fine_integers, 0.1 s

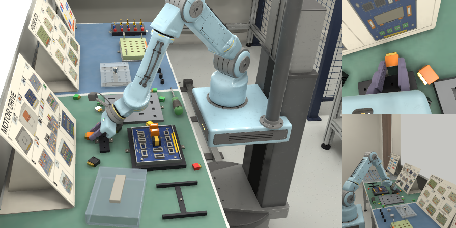R 594 253 16, 74 -6 -67, -8 -100 0, 27. Base. Camera 562 1447 852, -16 -83 -54, -99 16 4
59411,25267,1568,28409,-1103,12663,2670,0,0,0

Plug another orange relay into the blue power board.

59411,25267,2068,28407,-1102,12664,0,-1,5,0
